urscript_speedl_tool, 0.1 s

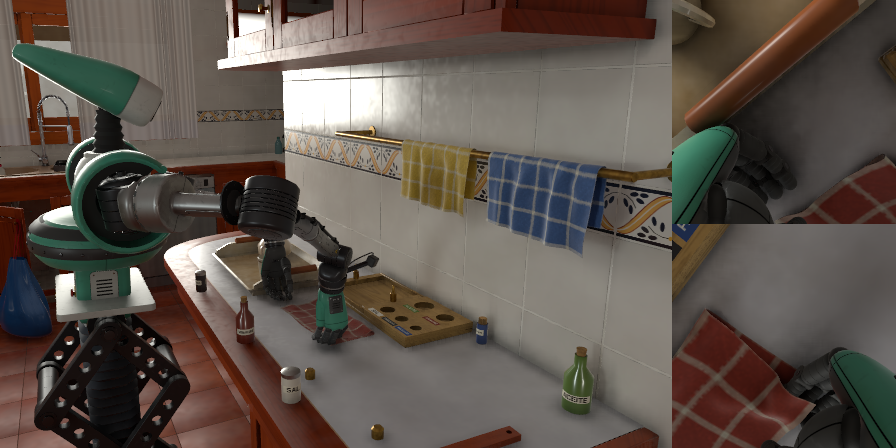R -27 561 1270, -33 65 69, 28 76 -58, 22, tips 15 28 125, 21 66 125, 4 65 125, -12 66 122, -27 68 109. L -137 557 1497, 34 63 -70, 28 -77 -57, 24, tips 15 -28 124, 21 -66 125, 4 -66 126, -12 -66 122, -28 -68 109. Base. Camera 591, 0 23 97, 100 1 0

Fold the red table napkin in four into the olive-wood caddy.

speedl(in_tool([-0.015, 0.033, -0.095, 0.00, 0.00, 0.00]), a=5) # right
rq_move(167) # right
set_thumb([0.000, 0.000, 0.000]) # right
set_index([0.000, 0.000, 0.000]) # right
set_middle([0.000, 0.000, 0.000]) # right
set_ring([0.000, 0.000, 0.000]) # right
set_little([0.000, 0.000, 0.000]) # right
speedl(in_tool([-0.011, -0.040, -0.097, 0.00, 0.00, 0.00]), a=5) # left
rq_move(183) # left
set_thumb([0.000, 0.000, 0.000]) # left
set_index([0.000, -0.011, 0.000]) # left
set_middle([0.000, 0.000, 0.000]) # left
set_ring([0.000, -0.011, 0.000]) # left
set_little([0.000, 0.000, 0.000]) # left
set_base([0.000, 0.000, 0.00])
